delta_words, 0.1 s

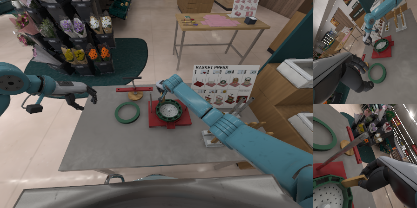R 44 543 501, 18 96 19, -55 -6 83, 7, tips 16 36 124, 24 58 125, 7 59 125. L -290 383 290, 0 100 0, -67 0 -74, 35, tips 15 -22 124, 24 -72 125, 7 -72 125. Base. Head -3 53. Camera 696, 0 80 60, 100 0 0

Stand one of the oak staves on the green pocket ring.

R up 1 tipaway 0 close 1t500499500i500500500 L right 0t500500500m500499500
